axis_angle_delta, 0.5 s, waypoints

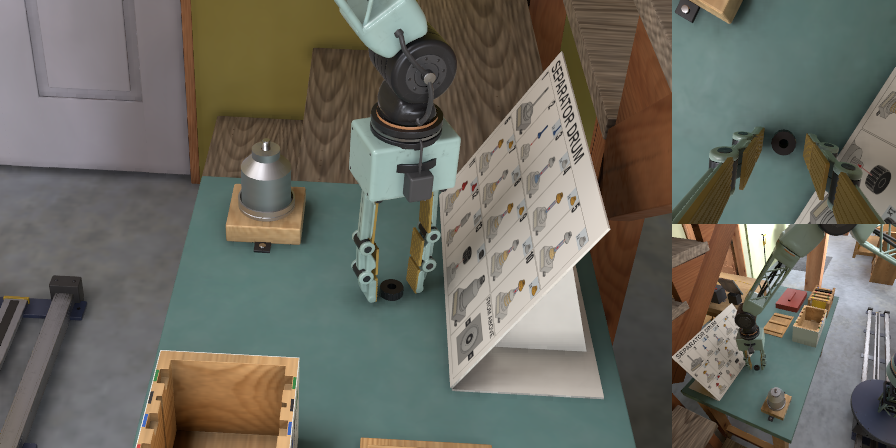R 845 325 29, 0 0 -100, 93 37 0, 56. Camera 783 -827 971, -1 80 -60, 100 4 3

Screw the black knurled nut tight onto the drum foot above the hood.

position: 0.0 0.0 -0.1; rotation: 0.34 -0.94 -0.04 0.2; gripper: 1.6
